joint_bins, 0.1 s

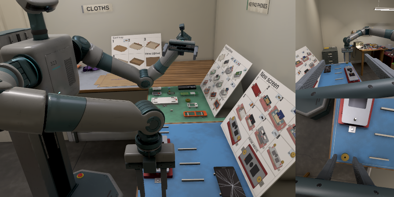R joints 108 52 -123 95 -80 71 -64, 625 -386 43, 0 0 -100, 98 21 0, 50. L joints 47 27 -2 94 -67 88 -33, 627 173 312, 4 -100 -7, -99 -5 12, 128. Torso joints 637. Camera 770 -853 576, -26 87 -42, 96 26 -7

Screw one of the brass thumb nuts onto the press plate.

127 127 125 128 128 125 128 74 128 128 128 128 128 128 128 255 128
